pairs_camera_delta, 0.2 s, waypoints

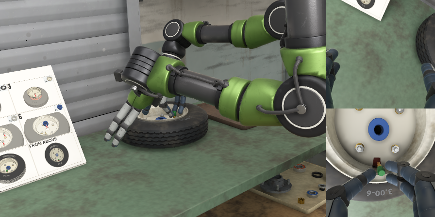R 34 7 1400, 14 91 39, 62 -39 68, 14, tips 0 -16 146, 12 15 147, -12 15 147. L -82 38 1113, -35 67 65, 51 -45 73, 126, tips 0 76 145, 12 -74 147, -12 -74 146. Base. Camera 505, -4 -96 -29

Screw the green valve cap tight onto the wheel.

R: position x=+1 y=-1 z=-1 rotation rx=-2.2 ry=-35.9 rz=-10.7 thumb thumb_x=+0 thumb_y=+0 thumb_z=+0 index index_x=+0 index_y=+1 index_z=+0 middle middle_x=+0 middle_y=+1 middle_z=+0 | L: position x=+0 y=+0 z=+0 thumb thumb_x=+0 thumb_y=+0 thumb_z=+0 index index_x=+0 index_y=+0 index_z=+0 middle middle_x=+0 middle_y=+0 middle_z=+0 | base forward=+0 left=+0 turn_left=+0.0
